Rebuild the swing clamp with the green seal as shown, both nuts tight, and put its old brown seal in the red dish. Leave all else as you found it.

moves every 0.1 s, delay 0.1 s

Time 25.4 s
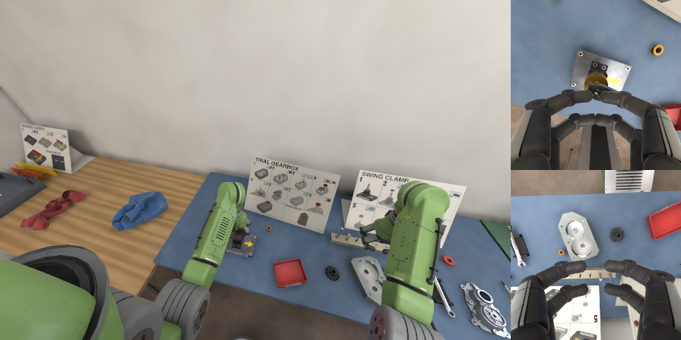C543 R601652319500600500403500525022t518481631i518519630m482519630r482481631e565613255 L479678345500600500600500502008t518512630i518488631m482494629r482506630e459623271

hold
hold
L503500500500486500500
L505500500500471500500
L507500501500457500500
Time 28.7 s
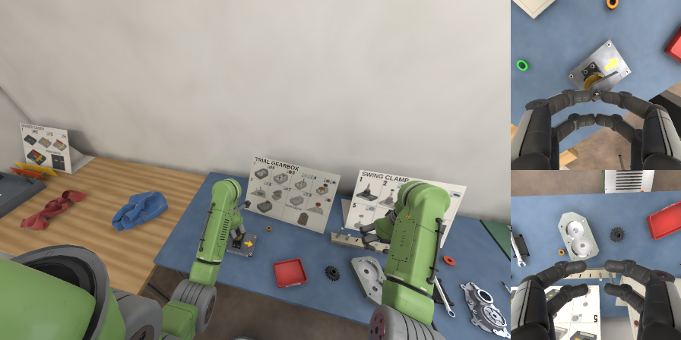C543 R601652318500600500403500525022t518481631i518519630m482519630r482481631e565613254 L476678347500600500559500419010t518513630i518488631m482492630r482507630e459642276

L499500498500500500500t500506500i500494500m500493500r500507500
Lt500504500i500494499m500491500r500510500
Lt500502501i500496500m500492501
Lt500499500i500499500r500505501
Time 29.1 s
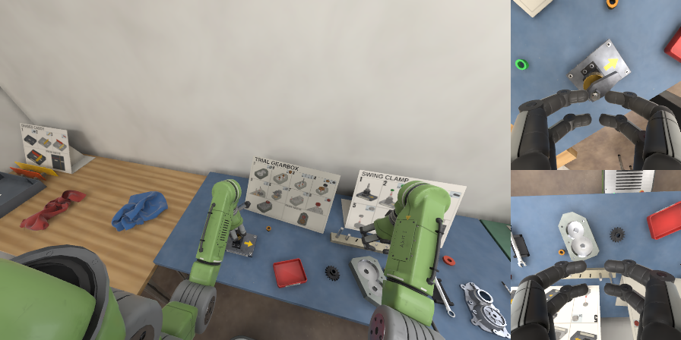C543 R601652318500600500403500525022t518481631i518519630m482519630r482481631e565613254 L476678347500600500559500419021t518519630i518482630m482485630r482514630e459642276

Lt500499500
L499499500
hold
hold
hold
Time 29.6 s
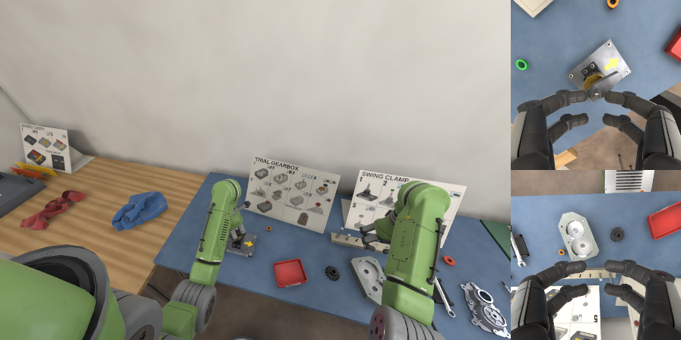C543 R601652318500600500403500525022t518481631i518519630m482519630r482481631e564613254 L476678347500600500559500419021t518518630i518482631m482482630r482518631e459642276

L498500501500514500500
L497500503500529500500
L497500505500543500500
L498499507501552500500
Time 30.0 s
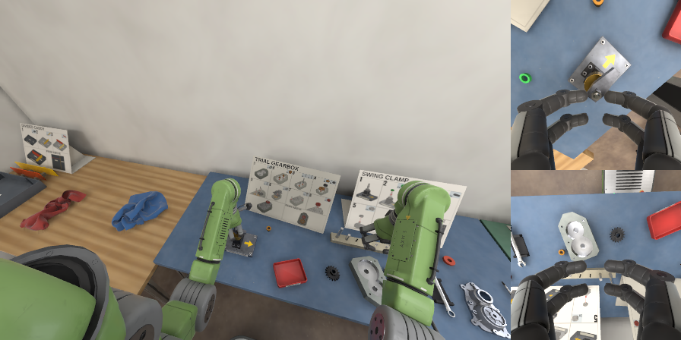C543 R601652318500600500403500525022t518481631i518519630m482519630r482481631e564613254 L475678348500600500536500407021t518518630i518482631m482482630r482518631e459641277

L500499508501557500500
L502499508500558500500
L503500507500558500500
L504499506500559500500
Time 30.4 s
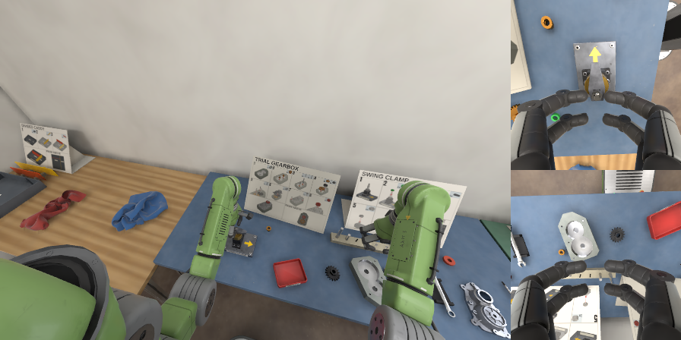C543 R601652318500600500403500525022t518481631i518519630m482519630r482481631e565613254 L475678351500600500458500409021t518518630i518482631m482482630r482518631e459638279

L506499505501558500500
L507499504501558500500
L508500502500558500500
L508500500500558500500
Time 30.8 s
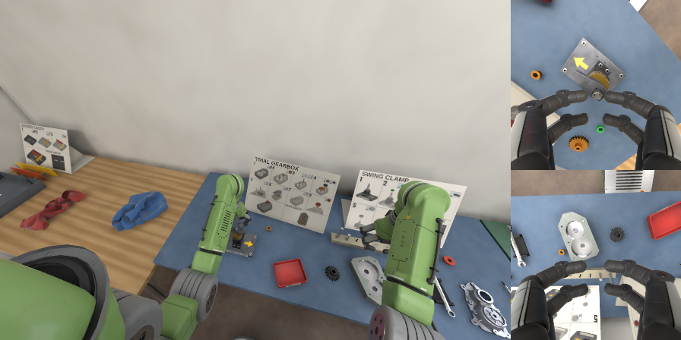C543 R601652318500600500403500525022t518481631i518519630m482519630r482481631e564613254 L478678354500600500405500470021t518518630i518482631m482482630r482518631e460635281

L509500498500558500500
L508499497500558500500
L507499495500558500500
L506499494500557500500
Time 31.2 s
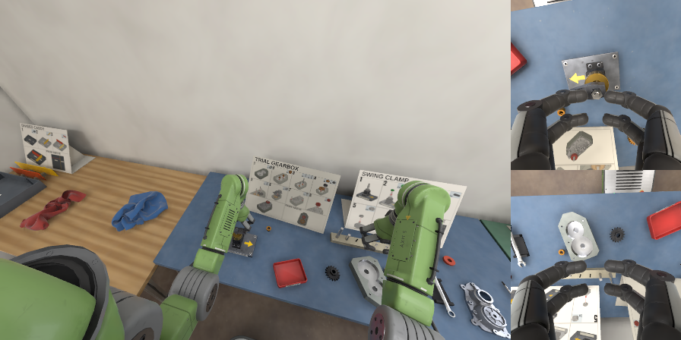C543 R601652318500600500403500525022t518481631i518519630m482519630r482481631e564613254 L481678353500600500413500550021t518518630i518482631m482482630r482518631e461632281

L505500492500558500500
L504500491500558500500
L502500491500558500500
L501499491500558499500
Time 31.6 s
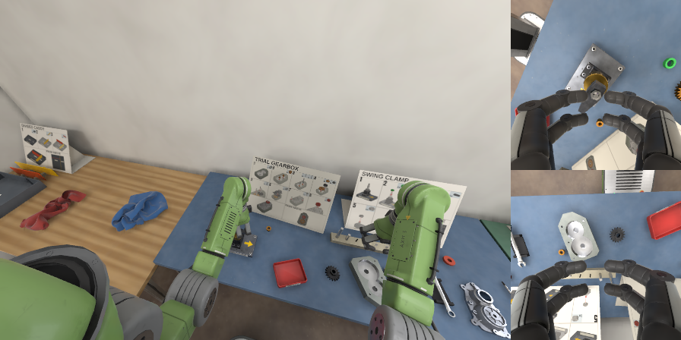C543 R601652318500600500403500525022t518481631i518519630m482519630r482481631e564613254 L484678350500600500478500598021t518518630i518482631m482482630r482518631e461629278

L498499491500558500500
L496500490500558500500
L495500491500558500500
L494500492500558500500
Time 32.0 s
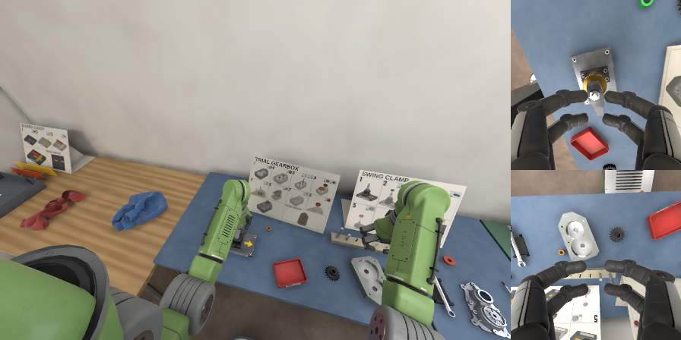C543 R601652318500600500403500525022t518481631i518519630m482519630r482481631e564613254 L483678347500600500556500583021t518518630i518482631m482482630r482518631e460627274

L492499495500558500500
L491500496500555500500t500497500i500503500m500503500r500497500
L493499497500542500500t500495500i500505500m500505500r500495500
L496500498500526500500t500495500i500505500r500495500
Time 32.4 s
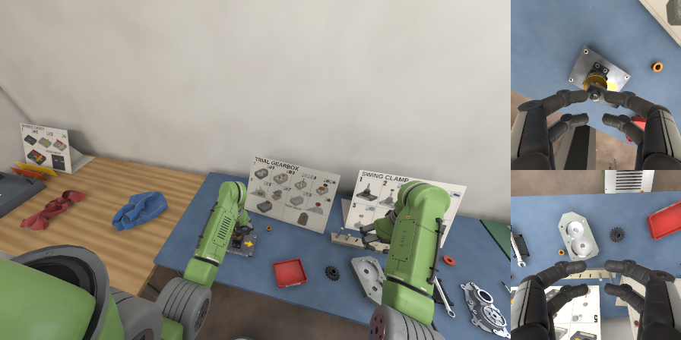C543 R601652319500600500403500525022t518481631i518519630m482519630r482481631e564613255 L480678345500600500598500518018t518516630i518483631m482483630r482516631e459623272

L498500499500512500500t500496500i500505500m500505500r500495500
Lt500497500i500501500m500505500r500495500
L500499499t500502500m500505500r500495500
L500499499500500500500i500499500m500505500r500495500
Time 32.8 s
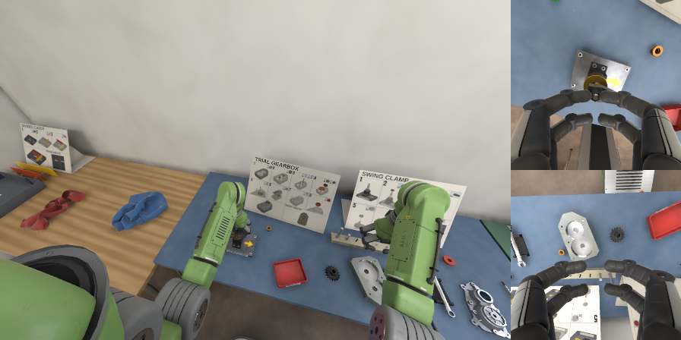C543 R601652319500600500403500525022t518481631i518519630m482519630r482481631e565613255 L479678345500600500600500502010t518512631i518486631m482489631r482510631e459623271

Re500501501 Lm500505500r500495500e500492501
Lt500499499i500502499m500500499r500499499
Lt500496498i500505497m500503497r500497497
Lt500494497i500509495m500506495r500493495
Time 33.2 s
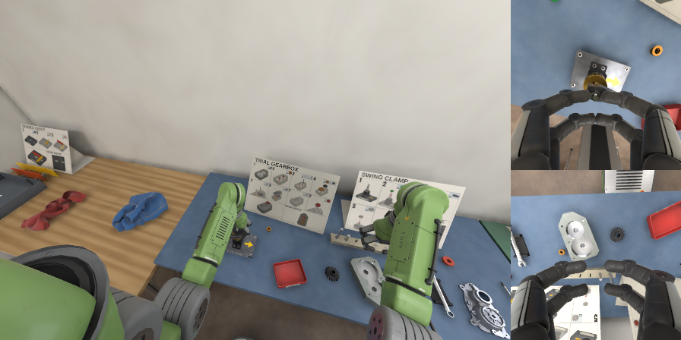C543 R601653319500600500403500525022t518481631i518519630m482519630r482481631e565615255 L479680345500600500600500502012t518514630i518486631m482492630r482507631e459622271

Lt500494497i500510495m500508495r500492495
L500499499500498500500t500496498i500509496m500507496
L502500499500485500500
L505500500500470500500
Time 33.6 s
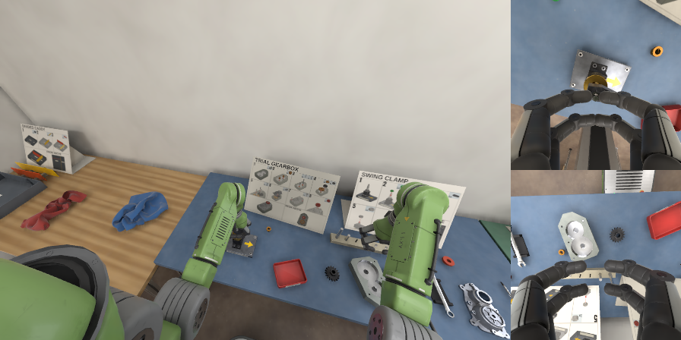C543 R601653319500600500403500525022t518481631i518519630m482519630r482481631e565615255 L480679345500600500600500505008t518511629i518487630m482494629r482505629e459622271

L507500502500455500500
L508500503500445500500
L507500505500439500500
L507500507500438500500
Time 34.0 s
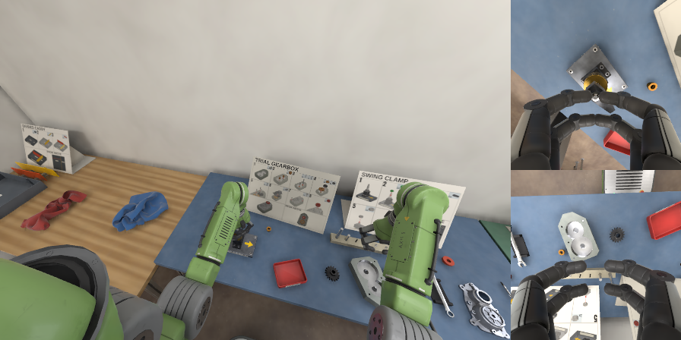C543 R601653319500600500403500525022t518481631i518519630m482519630r482481631e565615255 L482679347500600500576500565008t518511629i518487630m482494629r482505629e460624273

L505500508500438500500
L503500508500438500500
L501500509500438500500
L499500509500438500500
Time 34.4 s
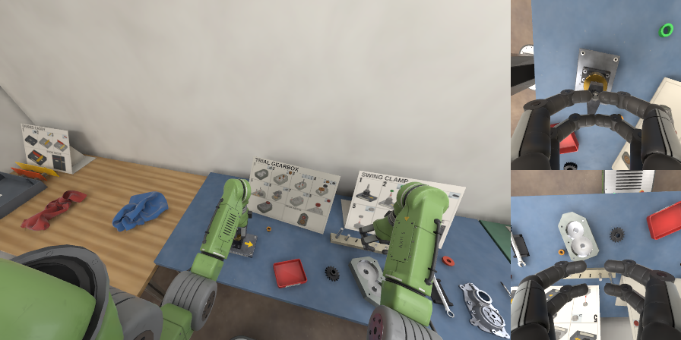C543 R601653319500600500403500525022t518481631i518519630m482519630r482481631e565615255 L484679350500600500498500600008t518511629i518487630m482494629r482505629e461628277

L497500508500438500500
L495500507501437500500
L494500506501437500500
L492500504500438500500
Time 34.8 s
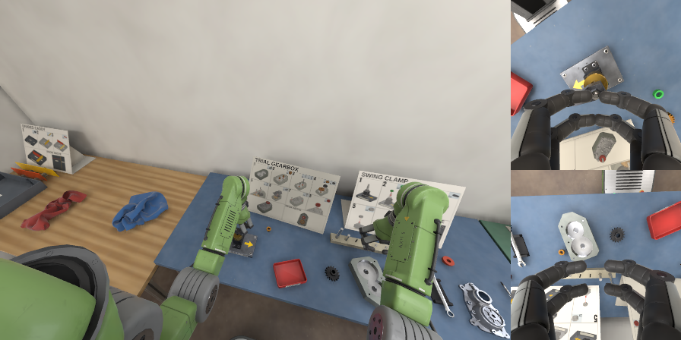C543 R601653319500600500403500525022t518481631i518519630m482519630r482481631e565615255 L482679353500600500421500562008t518511629i518488630m482494629r482505629e462631280

L492500502500438499500
L491500500500438500500
L491501498500438500500
L492501496500438500500
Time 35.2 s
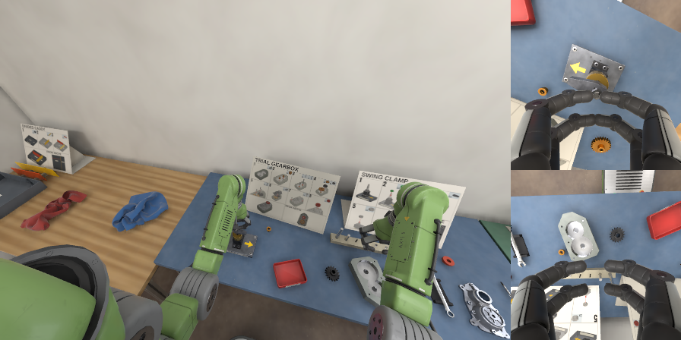C543 R601653319500600500403500525022t518481631i518519630m482519630r482481631e565615255 L478679354500600500402500479008t518512629i518489630m482494629r482505629e461635281

L493501494500438500500
L494501492500438500500
L496501491500437500500
L498501490500437500500
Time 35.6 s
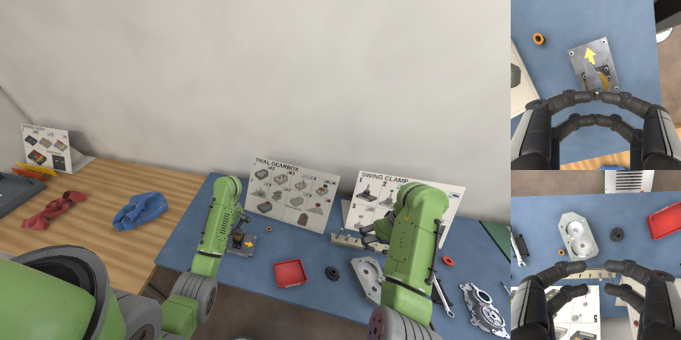C543 R601653319500600500403500525022t518481631i518519630m482519630r482481631e565615255 L476679352500600500453500412008t518513629i518489630m482494629r482505629e460638280

L500501490500438500500
L502501490500440500500
L503501493499454500500
L503500496499472500500
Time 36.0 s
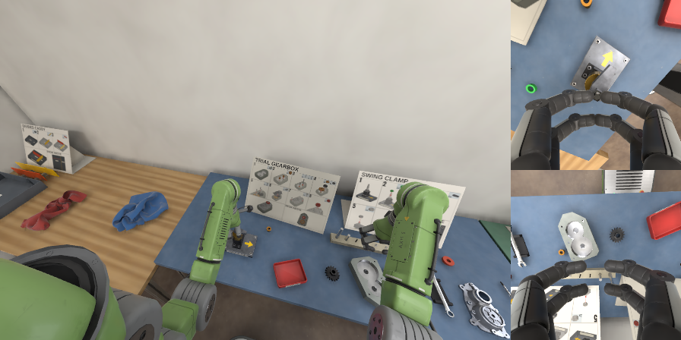C543 R601653319500600500403500525022t518481631i518519630m482519630r482481631e565615255 L475679348500600501536501407008t518513629i518489630m482494629r482505629e459642278

L502497498500487501500
L501493499
L500490499500499500500
L500490499
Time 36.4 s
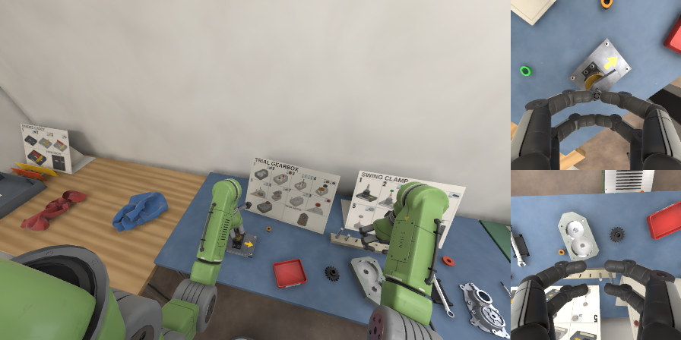C543 R601653319500600500403500525022t518481631i518519630m482519630r482481631e565615255 L476677347500600500551500414008t518512630i518489630m482494629r482505629e459643277

L500493499t500494497i500507497
L499497499
hold
hold
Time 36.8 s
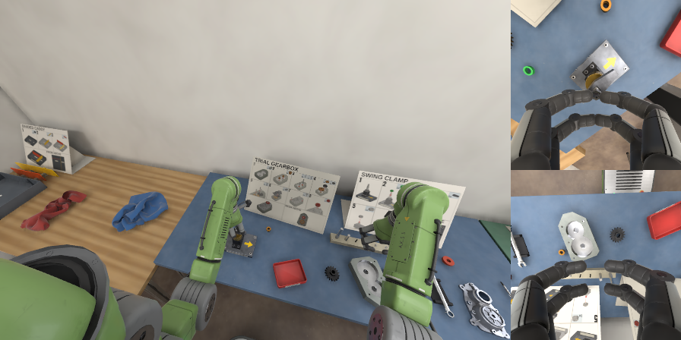C543 R601653318500600500403500525022t518481631i518519630m482519630r482481631e565615255 L476675347500600500552500414008t518512630i518488631m482494629r482505629e459641277

L500495502500507500500
L501491505500515500500
L503492511500529500500
L506496516500540500500
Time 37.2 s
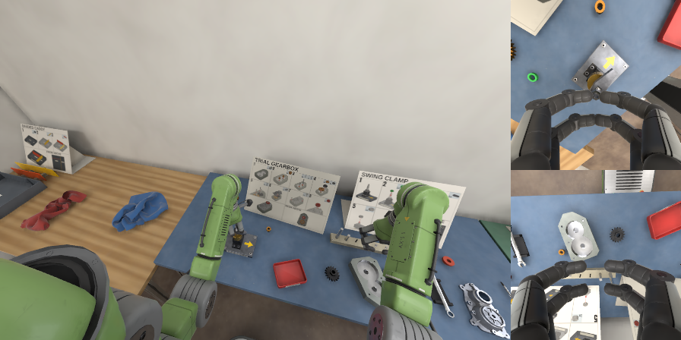C543 R601653318500600500403500525022t518481631i518519630m482519630r482481631e565615254 L476673349500600500539500408008t518511630i518488631m482494629r482505629e460639278

L508498524500549500500
L509501530500552500500
L511508536500554500500
L512517538501554500500
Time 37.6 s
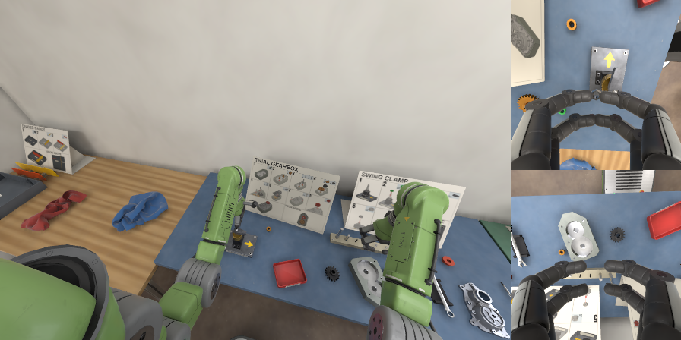C543 R601653319500600500403500525022t518481631i518519630m482519630r482481631e565615255 L479673360500600499471499404008t518511630i518488631m482494629r482505629e462635287

L512529536501554499500
L510541533501553499500i500509495m500508497
L508549527501551499500
L507552520502547499500
